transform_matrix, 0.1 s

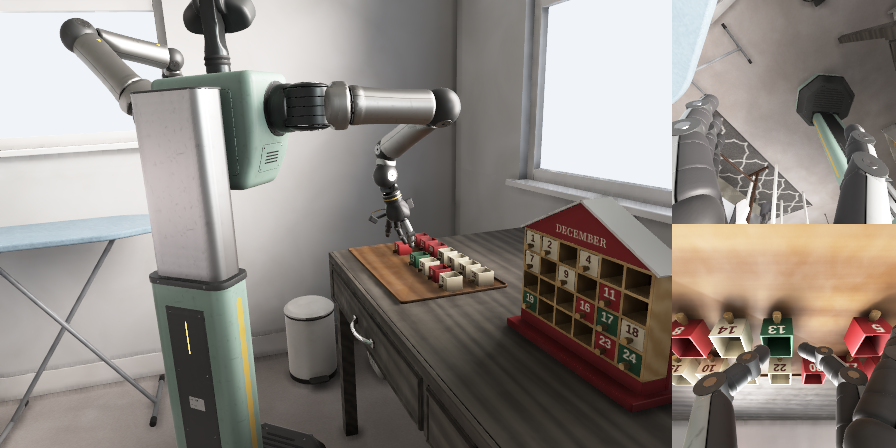R 477 -358 869, 18 -24 -95, 75 66 -3, 29, tips 0 -24 145, 23 103 129, 0 22 147, -23 101 131. L 360 431 1196, 0 0 -100, 0 -100 0, 126, tips 0 76 145, 23 -74 147, 0 -74 147, -23 -74 147. Base. Camera -940 -756 1303, 88 41 -24, 40 -91 -5
right matrix: -0.637 0.750 0.181 0.477 0.710 0.661 -0.241 -0.358 -0.300 -0.025 -0.954 0.869; gripper: 0.029; thumb: 0.000 -0.024 0.145; index: 0.023 0.103 0.129; middle: 0.000 0.022 0.147; ring: -0.023 0.101 0.131
left matrix: 1.000 0.000 -0.002 0.360 0.000 -1.000 -0.001 0.431 -0.002 0.001 -1.000 1.196; gripper: 0.126; thumb: 0.000 0.076 0.145; index: 0.023 -0.074 0.147; middle: 0.000 -0.074 0.147; ring: -0.023 -0.074 0.147
base: 0.000 0.000 0.000

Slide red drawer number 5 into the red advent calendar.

right matrix: -0.630 0.761 0.156 0.518 0.731 0.649 -0.212 -0.325 -0.263 -0.020 -0.965 0.870; thumb: 0.000 -0.025 0.146; ring: -0.023 0.103 0.129
left matrix: 1.000 0.000 -0.002 0.360 0.000 -1.000 -0.002 0.431 -0.002 0.002 -1.000 1.196
